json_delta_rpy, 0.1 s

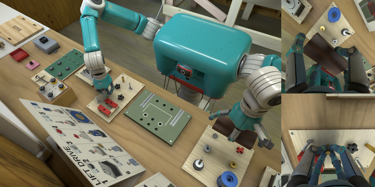R 474 -244 40, -1 0 -100, -70 71 1, 9, tips 0 -11 124, 11 0 124, 0 11 124, -11 0 124. L 415 303 195, 0 -1 -100, 100 0 0, 49, tips 0 31 123, 76 0 121, 0 -32 123, -76 0 121. Base. Camera 768 258 735, -44 -42 -79, -61 79 -7

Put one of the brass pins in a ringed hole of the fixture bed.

{"right": {"position": {"x": 0.3, "y": 0.9, "z": 3.8}, "grip": 0.00, "thumb": {"thumb_x": 0.0, "thumb_y": 5.4, "thumb_z": -2.5}, "index": {"index_x": -7.3, "index_y": 0.0, "index_z": -4.4}, "middle": {"middle_x": 0.0, "middle_y": -7.4, "middle_z": -4.4}, "ring": {"ring_x": 7.4, "ring_y": 0.0, "ring_z": -4.4}}, "left": {"grip": 0.27}}
